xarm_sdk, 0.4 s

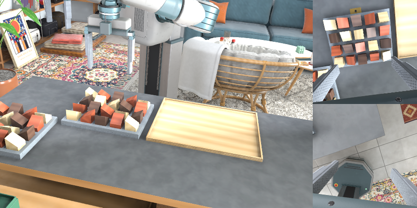R 514 -93 257, 0 0 -100, 0 -100 0, 128. L 647 380 224, -1 0 -100, -46 89 0, 128. Base. Camera 1329 1114 620, -70 -54 -47, -64 77 7
right.set_servo_cartesian([514.4, -93.1, 256.9, 179.9, 0.1, 0.0])
right.set_gripper_position(850)
left.set_servo_cartesian([646.8, 379.6, 224.1, 179.8, -0.8, -152.9])
left.set_gripper_position(849)
base.move(0.0, 0.0, 0.0)

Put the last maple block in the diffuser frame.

right.set_servo_cartesian([514.0, -93.2, 256.8, 179.9, 0.1, 0.0])
left.set_servo_cartesian([672.5, 375.7, 233.4, 179.9, 0.1, -152.9])
left.set_gripper_position(850)
base.move(0.0, -0.2, 0.0)
